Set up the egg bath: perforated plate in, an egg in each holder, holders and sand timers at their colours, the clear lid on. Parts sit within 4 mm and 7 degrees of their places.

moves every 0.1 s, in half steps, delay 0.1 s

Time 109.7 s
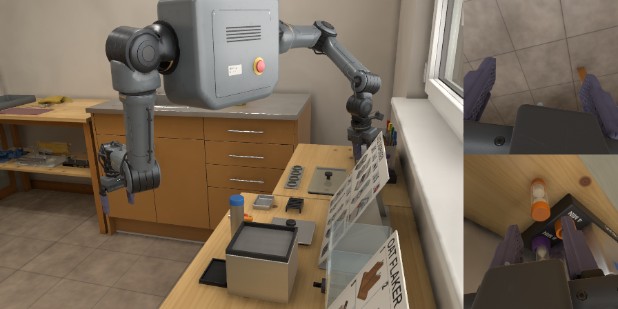C519 R618629595520597516438500578044e583519641 L389663584500600500568500573094e432600505

hold
hold
R504518502
R506536505
R509548505
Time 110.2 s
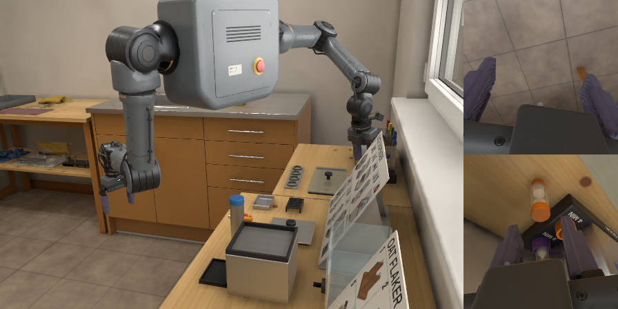C519 R618631596520597516438500578044e585520640 L389663584500600500568500573094e432600505

R509550505
R508540507
R505526504
R501514502
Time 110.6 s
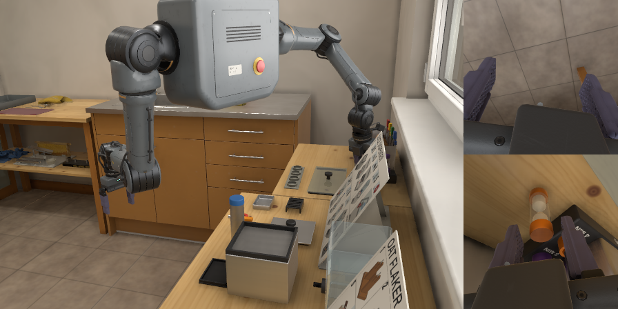C519 R620641597520597516438500578044e587523637 L389663584500600500568500573094e432600505

hold
hold
R500498500500500500475
hold
R502500499
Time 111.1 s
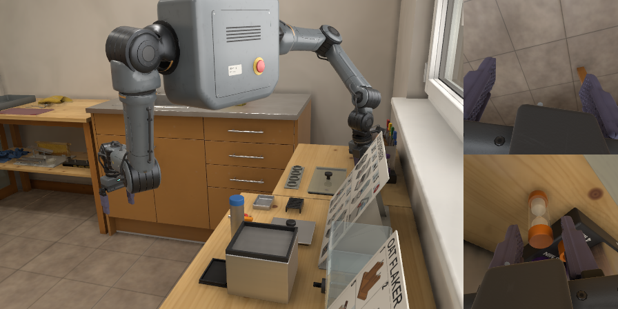C519 R620642597520597516438500578044e587523637 L389663584500600500568500573094e432600505

hold
R500500500
hold
hold
